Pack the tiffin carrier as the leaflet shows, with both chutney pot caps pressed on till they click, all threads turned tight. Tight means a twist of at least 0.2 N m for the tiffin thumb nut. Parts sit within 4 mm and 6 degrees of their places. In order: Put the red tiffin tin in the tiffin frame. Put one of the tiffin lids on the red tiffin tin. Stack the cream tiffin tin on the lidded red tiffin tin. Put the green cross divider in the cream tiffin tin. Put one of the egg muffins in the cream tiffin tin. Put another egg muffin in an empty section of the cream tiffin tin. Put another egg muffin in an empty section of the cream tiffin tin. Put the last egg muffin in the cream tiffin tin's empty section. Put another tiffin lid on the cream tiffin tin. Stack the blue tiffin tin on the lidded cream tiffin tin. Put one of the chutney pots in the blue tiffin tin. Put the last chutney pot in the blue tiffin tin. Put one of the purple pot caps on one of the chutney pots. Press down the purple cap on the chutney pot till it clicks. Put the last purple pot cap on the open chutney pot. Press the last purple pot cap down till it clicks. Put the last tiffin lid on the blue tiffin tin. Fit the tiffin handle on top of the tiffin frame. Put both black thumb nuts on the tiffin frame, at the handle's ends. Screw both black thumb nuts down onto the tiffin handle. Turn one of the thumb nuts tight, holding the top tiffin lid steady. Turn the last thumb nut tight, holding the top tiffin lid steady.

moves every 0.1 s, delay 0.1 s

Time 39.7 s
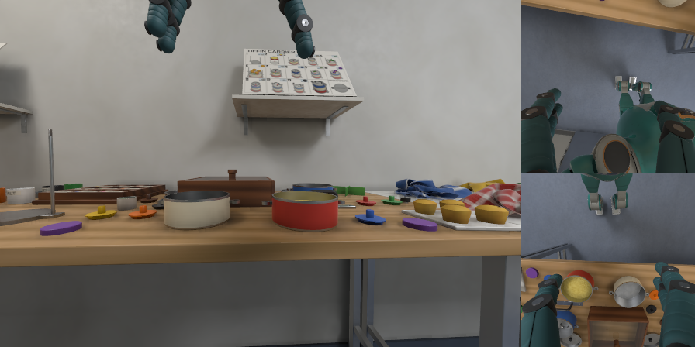C502 R496465297499600500401499486126t500425646i512574647m488574647e569422298 L433465262500600501599500514126t500575645i512426647m488426647e384423208 E492502

hold
R500497499e499503504 L500497500
R500490499501500500500e496506509 L500491499501500500500e498493500
R500482499e494503510 L500483498e498486499
R500476498501500500500e493497507 L500476498501500500500e501478497
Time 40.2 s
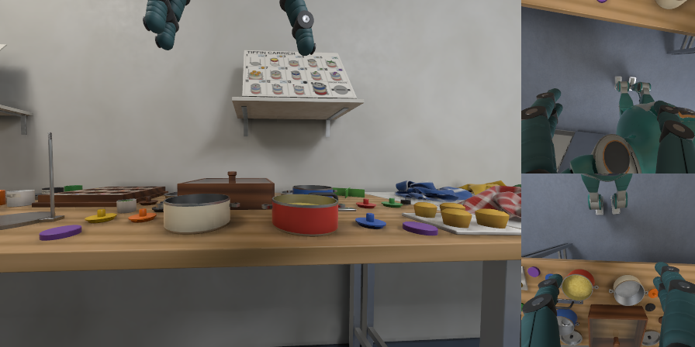C502 R496464297499600501401499486126t500425646i512574647m488574647e568426300 L433465262500600502599500514126t500575645i512426647m488426647e384425208 E492502

R500470498e493492503 L500471498e505472494
R500474498501500500500e494489500 L500475498e506471492
R500478499e496487497 L501478499501500500500e506471491
R500479500e498485495 L500479499e507470490
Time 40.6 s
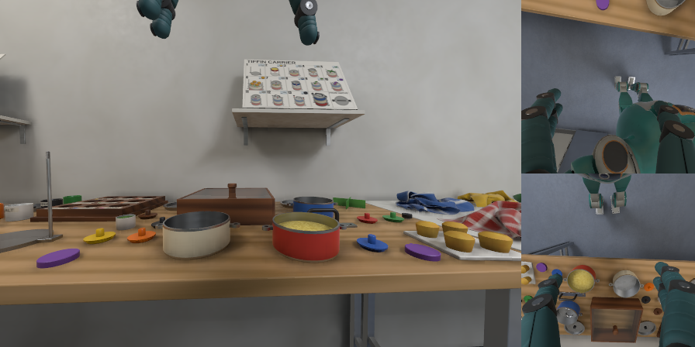C502 R496463294499600502401499486126t500425646i512574647m488574647e566434300 L434464259500600502599500514126t500575645i512426647m488426647e385424204 E492502

R500478499e498485493 L500478499e509468488
R500480499e498486492 L500480500e511467488
R500483500e498489491 L500482501e513467488
R500487502e498493490 L499485502499500500500e515467489
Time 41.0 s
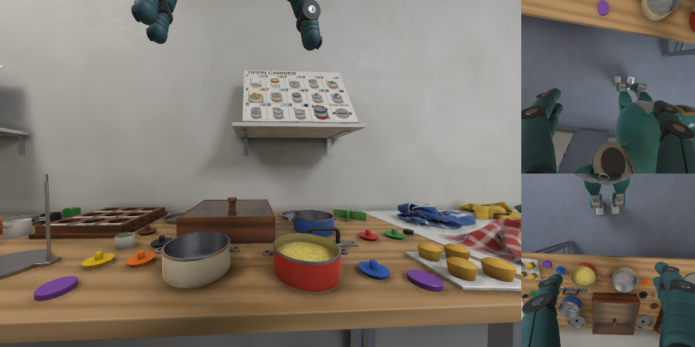C502 R496466293499600502401499486126t500425646i512574647m488574647e565439296 L434467258500600503599500514126t500575645i512426647m488426647e389423197 E492502

R499494504499500500500e497498490 L499492503e516468492
R499502505498500500500e496506496 L500500505498500500500e510482499
Re497508502
L499503502
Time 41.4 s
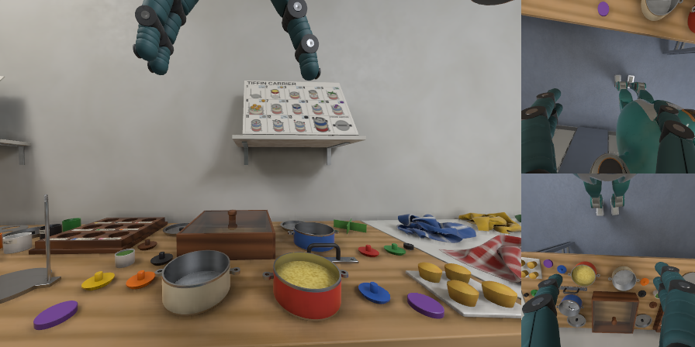C502 R496474294499600500401499486126t500425646i512574647m488574647e564447291 L434474259500600500599500514126t500575645i512426647m488426647e396420194 E492502

R499496500501500500500
R500496498
E502501
E519510
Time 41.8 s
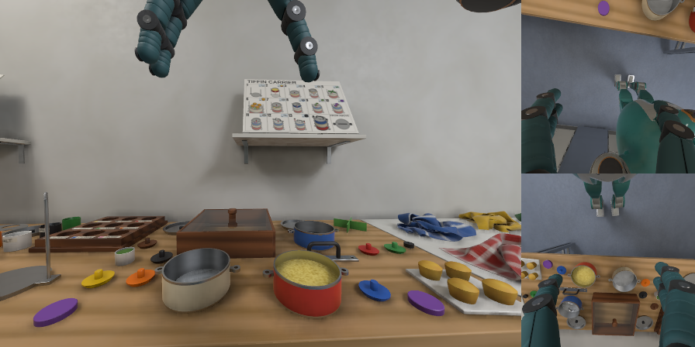C502 R496473294499600500401499486126t500425646i512574647m488574647e563448293 L434473259500600500599500514126t500575645i512426647m488426647e395420195 E492502

E548527
E581544
E602556
E604557
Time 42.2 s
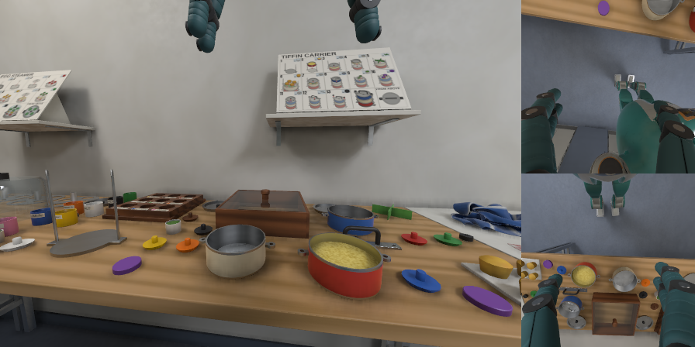C509 R511470293499600500400499508126t500425646i512574647m488574647e576446277 L442471273500600500600500491126t500575645i512426647m488426647e391417219 E505509

E586547
E553529
hold
hold
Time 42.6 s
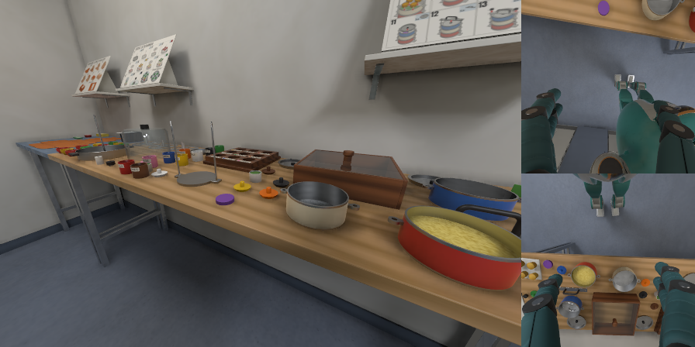C520 R533466286499600500409499542126t500425646i512574647m488574647e588441248 L461466290500600500591500458126t500575645i512426647m488426647e394413257 E525520

hold
hold
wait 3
L498500500
L495499501500500499500
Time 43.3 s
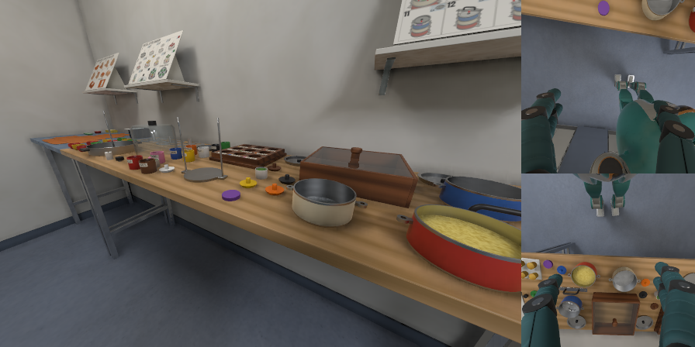C520 R534466285499600501410499543126t500425646i512574647m488574647e589441247 L462466291500600500590500456126t500575645i512426647m488426647e395413259 E526520

L490499503501500498500e489506498
L485499505501500498500e485509497
L482500505501500498500e482514499
L480502506500501497500e479519502
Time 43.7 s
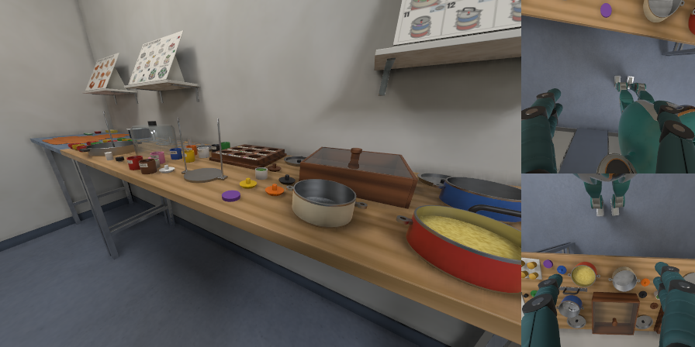C520 R534466285499600501410499543126t500425646i512574647m488574647e589441247 L457466293503600501590498457126t500575645i512426647m488426647e390416258 E526520

L479504506500502497500e477523504
L479507506500504497500e478526506
L480510506499505498500e480529511
L485512506499507498500e483531515
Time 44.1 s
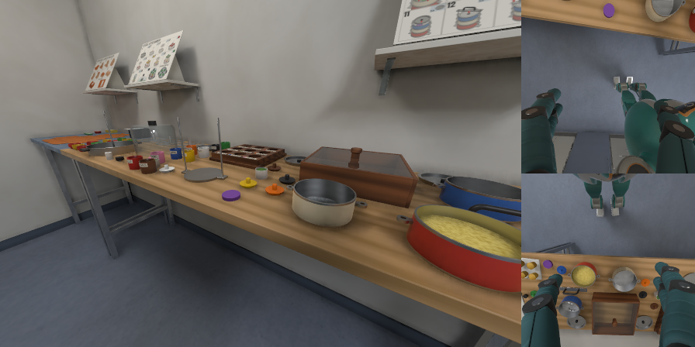C520 R534466285499600500410499543126t500425646i512574647m488574647e589441247 L448468295508600501588493453126t500575645i512426647m488426647e380426261 E526520

L490515505499508498500e487532518
L494517505498510499500e492532522
L499517505499512500500e497530525
L504517505500513501500e502526526
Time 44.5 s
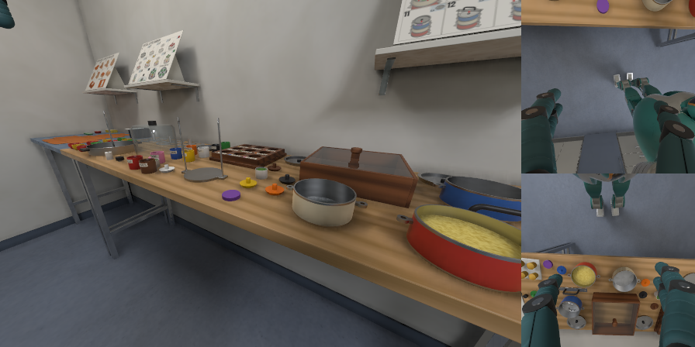C520 R534466285499600501410499543126t500425646i512574647m488574647e589441247 L445474298511599498580490441126t500575645i512426647m488426647e374440269 E526520

L508516504500514502500e507525529
L511513503501514503500e512523531
L513511503501514503500e515517529
L513508502502513504500e516512525
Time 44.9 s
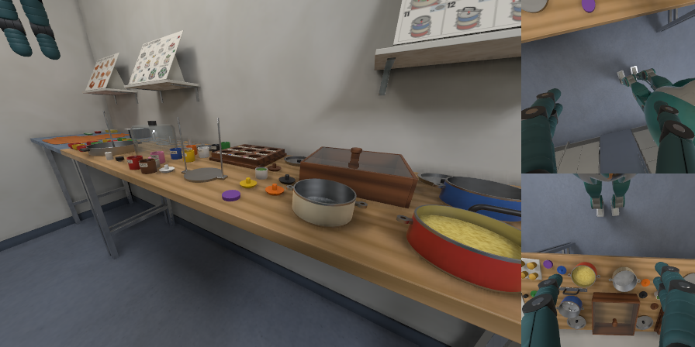C520 R534466285499600501410499543126t500425646i512574647m488574647e589441247 L448481299507600497566493426126t500575645i512426647m488426647e377451281 E526520

L512506501502512504500e516507521
L511505501502510503500e514504516
L509503501502508503500e511503513
L507501500502505502500e509500509
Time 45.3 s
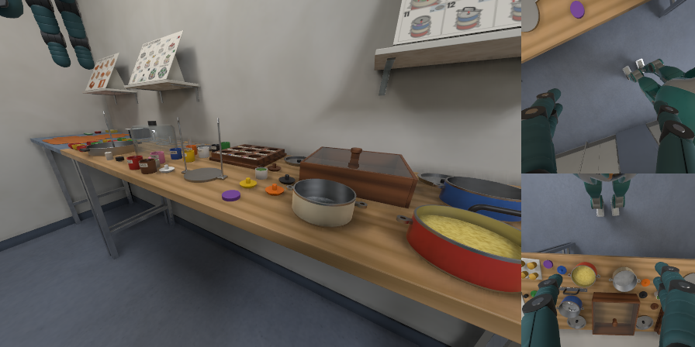C520 R534466285499600501410499543126t500425646i512574647m488574647e589441247 L453484300501600499553498415126t500575645i512426647m488426647e384455291 E526520

L504502500501503501500e505501505
hold
hold
hold
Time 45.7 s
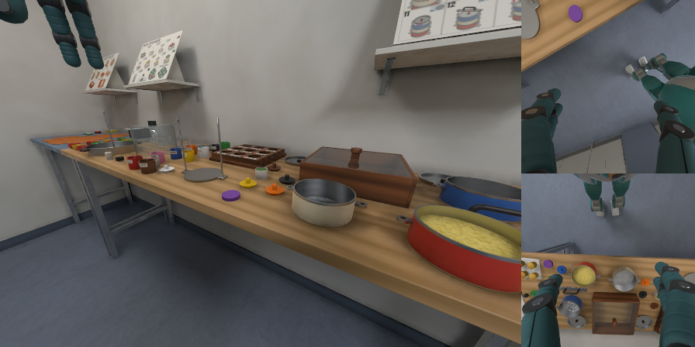C520 R534466285499600501410499543126t500425646i512574647m488574647e589441247 L455484300500600500549500413126t500575645i512426647m488426647e387455293 E526520

hold
B501500500
B509498497
B522495493
B537492489
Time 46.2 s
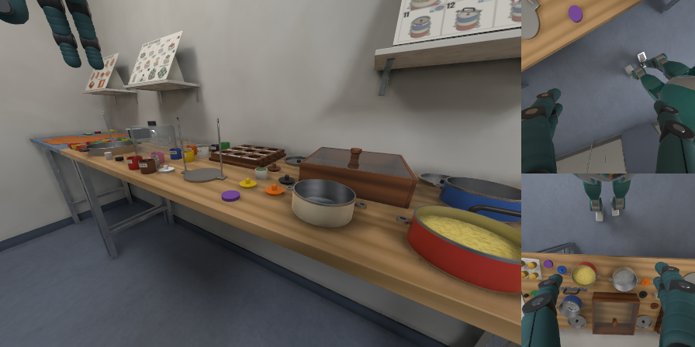C520 R534466285500600501410499543126t500425646i512574647m488574647e589441247 L455484300500600500550500413126t500575645i512426647m488426647e387456294 E526520

B548489487
B555487485
B556487483
B554488484
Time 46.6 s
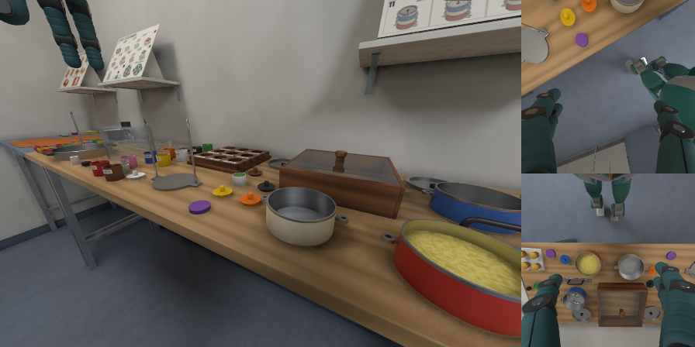C520 R534466285499600500410499543126t500425646i512574647m488574647e589441247 L455484300500600500550500413126t500575645i512426647m488426647e386455293 E526520

L499499499 B547489486
B537491489
B524495493
hold
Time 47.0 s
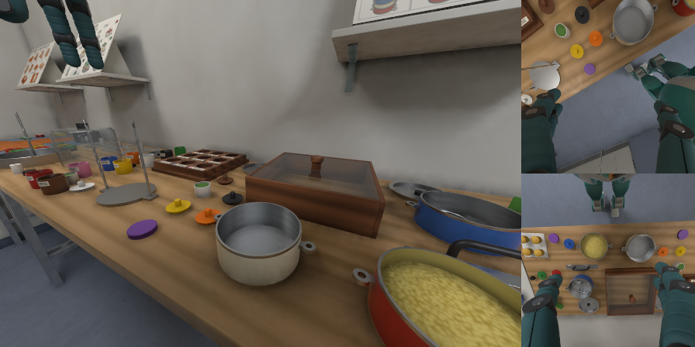C520 R534466285499600500410499543126t500425646i512574647m488574647e588441246 L455484300500600500550500413126t500575645i512426647m488426647e386455293 E526520

hold
hold
hold
hold
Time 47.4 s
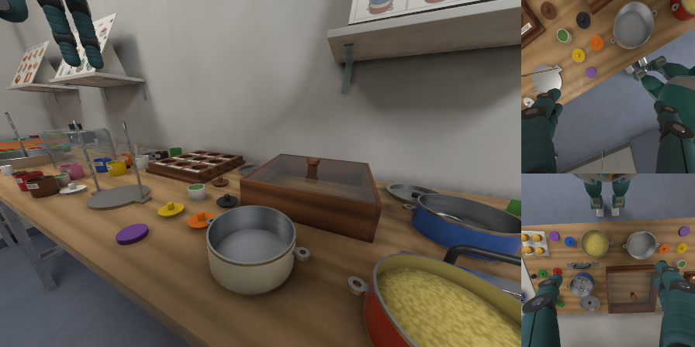C520 R534465285500600501410499543126t500425646i512574647m488574647e589441247 L454484300500600500550500413126t500575645i512426647m488426647e387455294 E526520

hold
hold
hold
hold
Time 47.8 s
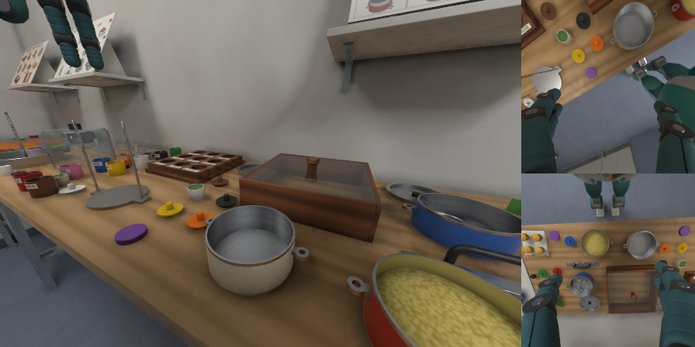C520 R534466285499600500410499543126t500425646i512574647m488574647e589441247 L455484300500600500550500413126t500575645i512426647m488426647e386455293 E526520

hold
hold
Lt500505498i500495498m500495498
Lt500514492i500486493m500486493
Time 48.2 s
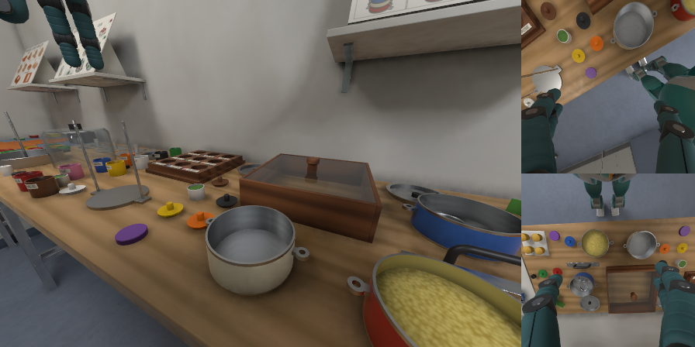C520 R534466285499600501410499543126t500425646i512574647m488574647e589441247 L455484300500600500550500413126t500575645i512426647m488426647e386455293 E526520

Lt500522484i500478486m500478486
Lt500521483i500477485m500477485
Li500484488m500484488
hold
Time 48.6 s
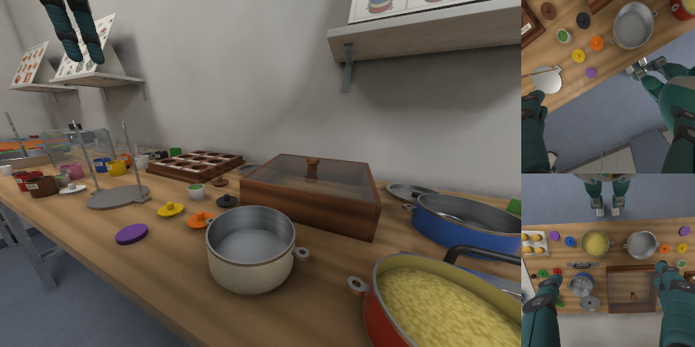C520 R534466285499600501410499543126t500425646i512574647m488574647e589441247 L455484300500600500550500413126t500595632i512405635m488405635e386455293 E526520

hold
Lt500501499
R501500499
R504501496e506496494
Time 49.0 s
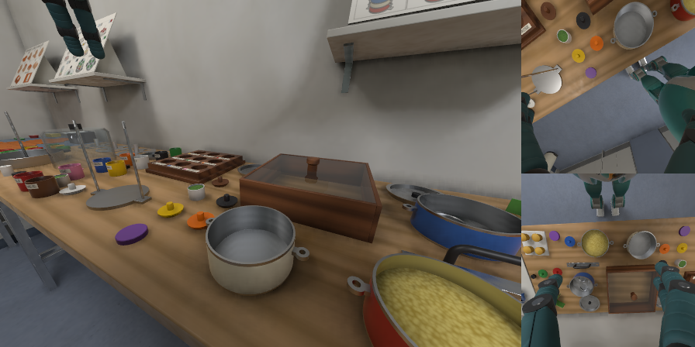C520 R534466285499600501410499543126t500425646i512574647m488574647e589441247 L455484300500600500550500413126t500602626i512398629m488398628e386455293 E526520

R510503492e513491487
R517505485e520488478
R524508479e526488470
R530509473e530485460
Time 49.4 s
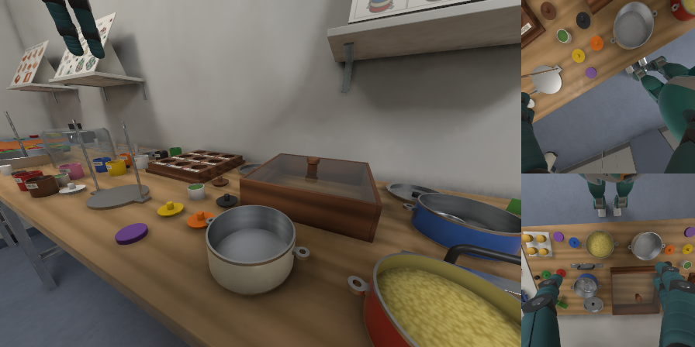C520 R539467280500600501410499543126t500425646i512574647m488574647e594438241 L455484300500600500550500413126t500602626i512398628m488398628e387455293 E526520

R535512469e533491456
R537512467499500500500e533501457
R538512467
R537511467
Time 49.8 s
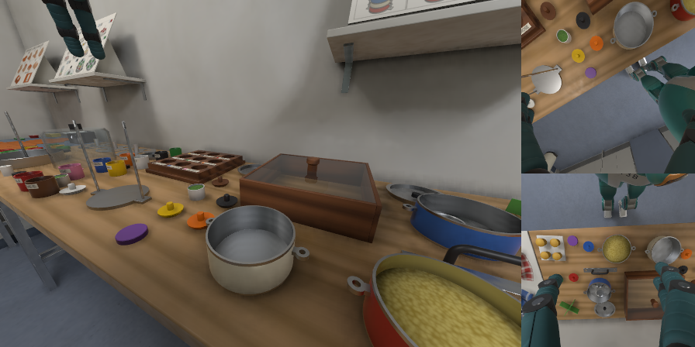C520 R555473267500600501410499543126t500425646i512574647m488574647e608435223 L455484300500600500550500413126t500602626i512398628m488398628e386455293 E526520

R537512467
R537512466499500500500
R537512466
R537512468
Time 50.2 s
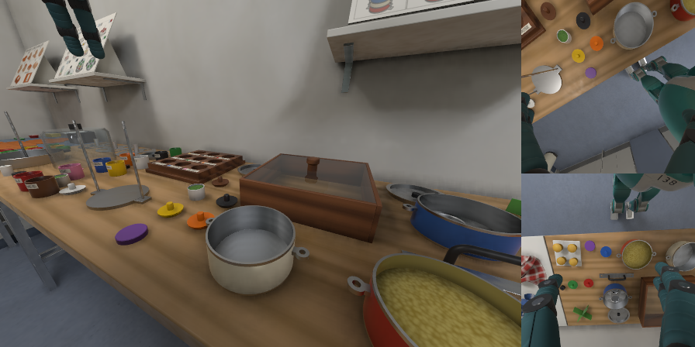C520 R571478252500600501410499543126t500425646i512574647m488574647e619440203 L455484300500600500550500413126t500602626i512398628m488398628e386455293 E526520

R535511469
R530510473
R525508478
R518505485
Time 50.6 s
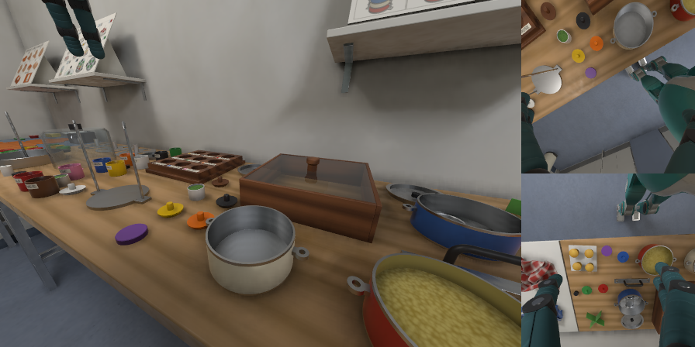C520 R585483240500600501410499543126t500425646i512574647m488574647e623444180 L455484300500600500550500413126t500602626i512398628m488398628e386455293 E526520

R511503490
hold
R501501499
hold
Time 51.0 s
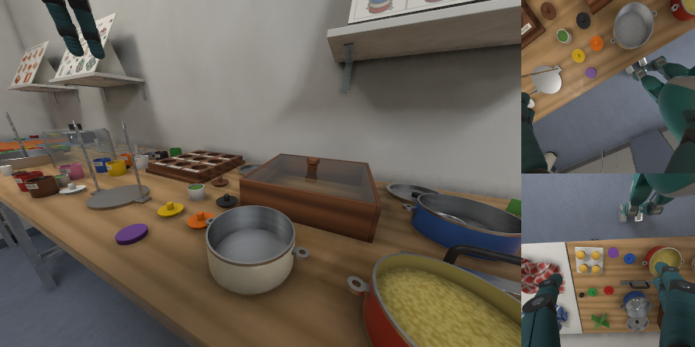C520 R590484236500600500410500543126t500425646i512574647m488574647e622445171 L455484300500600500550500413126t500602626i512398628m488398628e386455293 E526520

hold
L506502499t500496504i500505503m500505503e504498503
L513506498500501500500t500488510i500513508m500513508e508496506
L522510497t500488510i500513508m500513508e515497512
L531514495500502500500t500488509i500512508m500512508e522496517
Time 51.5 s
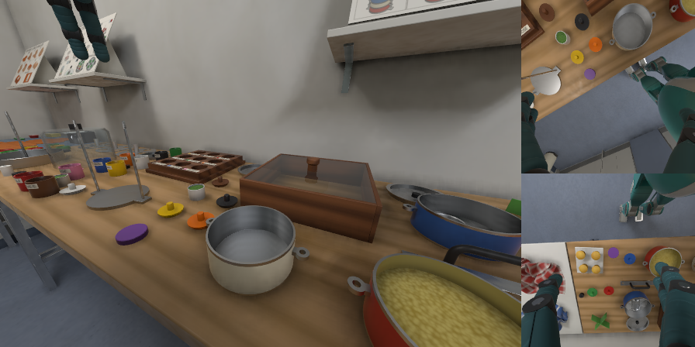C520 R590484236500600500410500543126t500425646i512574647m488574647e622445171 L457485300500600500549500413126t500597630i512403632m488403632e388455295 E526520

L539518494t500496503i500503502m500503502e533500523
L545521493500503500500t500488506i500509504m500509504e542507528
L547522492500503500500t500499501i500502501m500502501e545506526
L548522491500503499500t500491504i500508504m500508504e546503521
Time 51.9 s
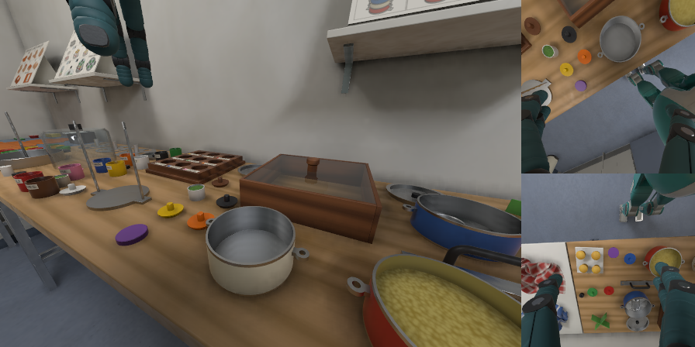C520 R590484236500600500410500543126t500425646i512574647m488574647e622445171 L473493297499600500546500411126t500586639i512414639m488414639e403455305 E526520

L547521490501503499500t500502499i500499500m500499500e548505518
L547522489t500495502i500502501m500502501e550510516
L547522489500502499500t500487506i500509504m500509504e551513512
L547521489500503499500t500501500i500499500m500499500e550512508
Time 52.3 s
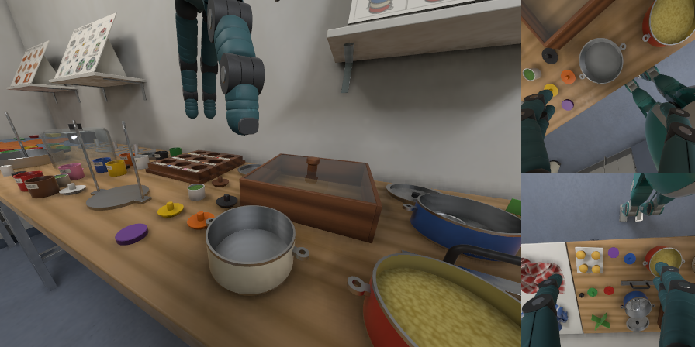C520 R590484236500600500410500543126t500425646i512574647m488574647e622445172 L494502293499600500543500410126t500582641i512418641m488418641e424458313 E526520

L546522487500503499500t500496502i500505503m500505503
L546522486500503500500t500510496i500494498m500494498
L546521485501503499500t500508496
L546521485501503499500
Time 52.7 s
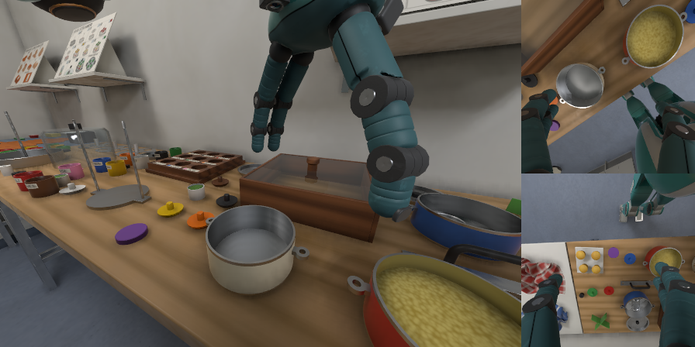C520 R590484236500600500410500543126t500425646i512574647m488574647e622445172 L515512287499600499539500408126t500578643i512421643m488421643e447463316 E526520

L545521485500503499500
L543520485500503499500
L537518486
L530514488500502499500
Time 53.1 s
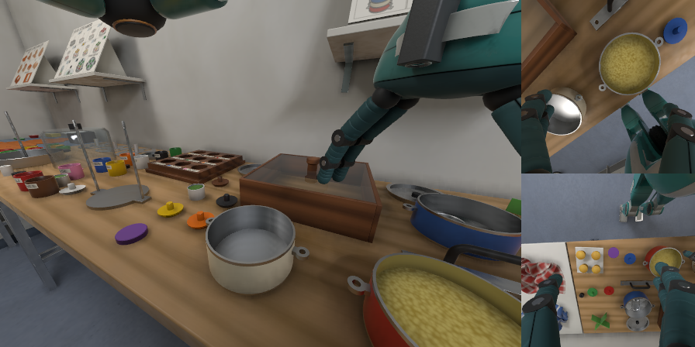C520 R590484236500600500410500543126t500425646i512574647m488574647e622445172 L534521280499600500534500406126t500585639i512416641m488417641e467468312 E526520

L521510492
L513506495
L506503498
L502501500
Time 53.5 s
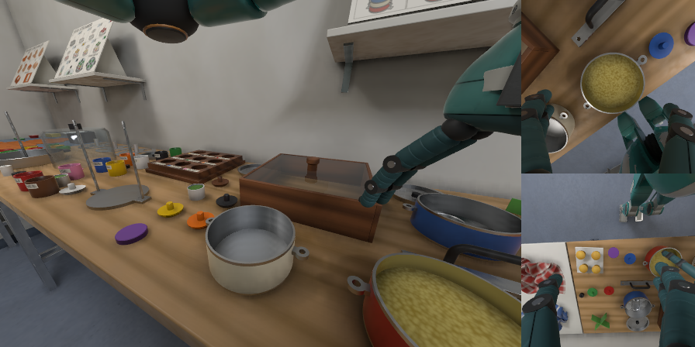C520 R590484236500600500410500543126t500425646i512574647m488574647e622445172 L544525277500600500533500406126t500585639i512416641m488416641e477471308 E526520

hold
hold
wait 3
L501504499
L501509499
